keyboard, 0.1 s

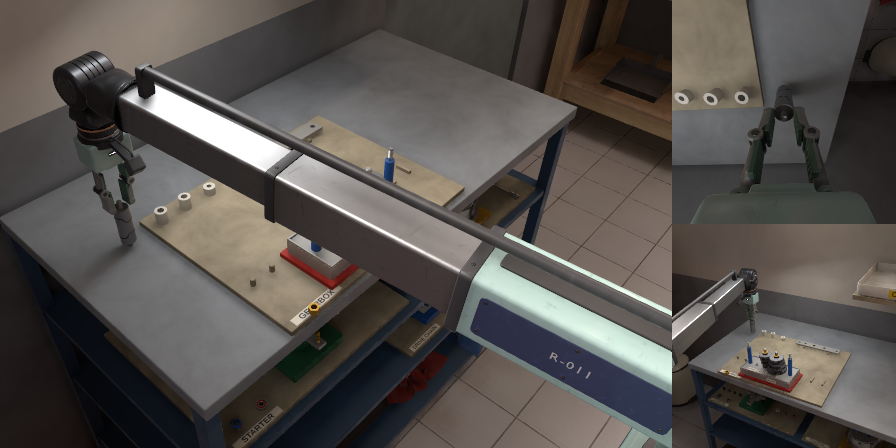R -366 718 874, 0 100 0, -67 0 -75, 25. Base. Camera 826, 1 66 75, 100 -1 0

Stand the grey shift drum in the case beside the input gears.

> x25
